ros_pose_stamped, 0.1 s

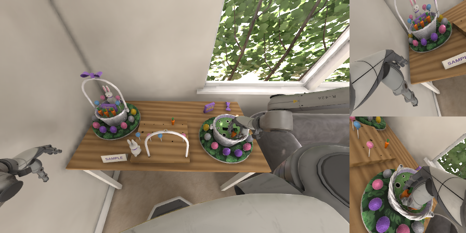R 377 -447 162, -2 -1 -100, 98 17 -3, 21, tips 15 31 134, 26 68 136, 7 68 135, -11 46 62. L 465 441 185, 0 0 -100, -100 0 0, 104, tips 9 10 133, 25 -112 135, 6 -113 135, -11 -113 131. Base. Head -17 49. Camera 128 -23 719, 63 -19 -75, -29 -96 0
right_pose: {position: {x: 0.3772, y: -0.4469, z: 0.1617}, orientation: {x: -0.643, y: -0.765, z: 0.012, w: 0.005}}
right_gripper: {position: 0.0207}
right_thumb: {thumb_x: 0.0154, thumb_y: 0.0311, thumb_z: 0.1342}
right_index: {index_x: 0.0264, index_y: 0.0681, index_z: 0.1358}
right_middle: {middle_x: 0.0072, middle_y: 0.0679, middle_z: 0.1352}
right_ring: {ring_x: -0.0114, ring_y: 0.0455, ring_z: 0.0619}
left_pose: {position: {x: 0.4648, y: 0.4407, z: 0.1850}, orientation: {x: -0.708, y: 0.707, z: 0.000, w: 0.002}}
left_gripper: {position: 0.1037}
left_thumb: {thumb_x: 0.0088, thumb_y: 0.0099, thumb_z: 0.1331}
left_index: {index_x: 0.0249, index_y: -0.1125, index_z: 0.1348}
left_middle: {middle_x: 0.0065, middle_y: -0.1126, middle_z: 0.1353}
left_ring: {ring_x: -0.0114, ring_y: -0.1132, ring_z: 0.1313}
base: {forward: 0.0000, left: 0.0000, turn_left: 0.000}
head: {pan: -0.298, tilt: 0.851}

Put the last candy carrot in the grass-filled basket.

right_pose: {position: {x: 0.3774, y: -0.4470, z: 0.1828}, orientation: {x: -0.643, y: -0.765, z: 0.012, w: 0.005}}
right_gripper: {position: 0.0358}
right_thumb: {thumb_x: 0.0138, thumb_y: 0.0229, thumb_z: 0.1342}
right_index: {index_x: 0.0259, index_y: 0.0778, index_z: 0.1357}
right_middle: {middle_x: 0.0072, middle_y: 0.0776, middle_z: 0.1352}
right_ring: {ring_x: -0.0114, ring_y: 0.0445, ring_z: 0.0669}
head: {pan: -0.296, tilt: 0.851}
